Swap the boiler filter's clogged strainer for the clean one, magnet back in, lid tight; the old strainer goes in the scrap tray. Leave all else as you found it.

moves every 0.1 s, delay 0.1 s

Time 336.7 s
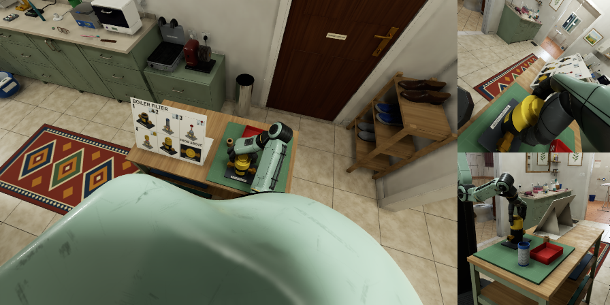C561 R519697347500600500402500520072t520510649i531601650m508601650r487551568e521661268

Rt500497500i500504500m500504500
R500500500500502500500t500493500i500507500m500507500r500498504
R500500500500511500500t500495500i500505500r500497507
R500500500500521500500m500503500r500497508
R500500499500530500500r500499507
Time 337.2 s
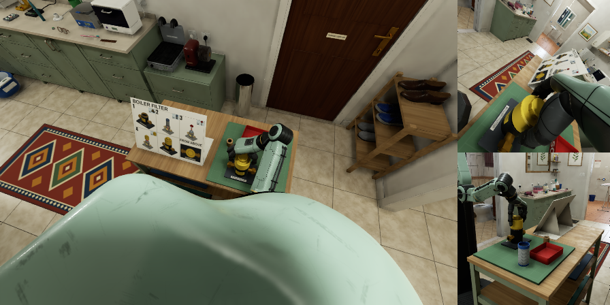C561 R519697347500600500405500532084t520504649i531608650m508608650r487549573e520661266

R500500499500536500500r500500505
R500500499501538500500
R500500500501538499500
R500500500501537499500
R500500500501536500500
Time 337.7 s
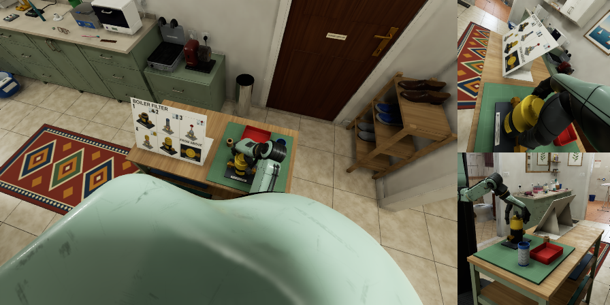C561 R519697347500600499447500585084t520504649i531608650m508608650r487548579e513665249

R499500499501534500500
R499500499500531499500
R500500500500530499500
R500500501501530499500
R500500500501530500500
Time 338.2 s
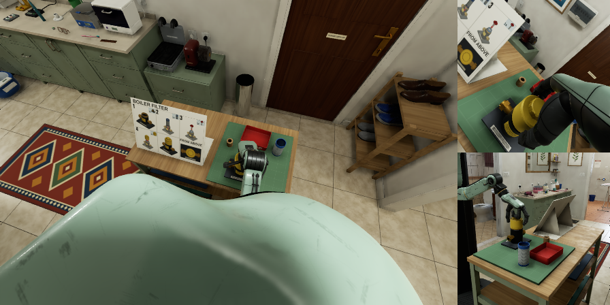C561 R519697347499600499507501600084t520504649i531608650m508608650r487548579e509665237

R500500500500529500500
R500500500500529499500
R499500500500530499500
R499500500500532500500
R500500500499532500500t500503500i500499500m500498500
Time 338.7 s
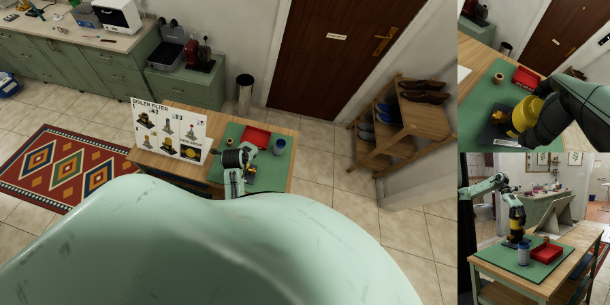C561 R519697347500600501561500579084t520504649i531608650m508608650r487548579e510665237

R500500501499528500500t500506500i500495500m500495500
R500501501499522500500i500492500
R500501500499512500500t500505500i500496500m500495500
R499500500499502500500t500501500i500495500m500495500
R500500499499491500500i499500500m500499500
